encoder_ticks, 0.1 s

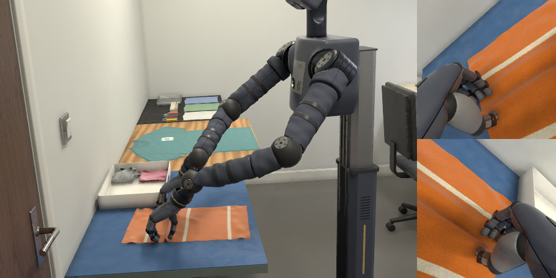R joints 54 2 -89 55 18 -62 87, 610 12 14, 2 0 -100, 98 -20 2, 21, tips 16 32 122, 20 66 124, 4 70 124, -13 68 122, -28 70 109. L joints 44 29 -61 59 44 -35 20, 654 219 15, 1 -5 -100, -98 20 -2, 26, tips 15 -28 124, 21 -68 125, 4 -69 125, -13 -67 122, -28 -70 109. Torso joints 816. Base. Camera 700 1752 748, -13 -96 -26, -99 15 -6
2659,2071,1041,2674,2257,1344,3034,21,16,32,122,20,66,124,4,70,124,-13,68,122,-28,70,109,2545,2382,1359,2719,2551,1644,2281,26,15,-28,124,21,-68,125,4,-69,125,-13,-67,122,-28,-70,109,816,0,0,2048

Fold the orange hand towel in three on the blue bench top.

2657,2070,1039,2670,2253,1347,3037,10,16,41,120,20,61,123,4,66,123,-13,65,122,-28,66,109,2543,2380,1358,2714,2550,1651,2279,6,17,-42,120,21,-62,123,5,-65,124,-13,-65,122,-28,-67,109,816,0,0,2048
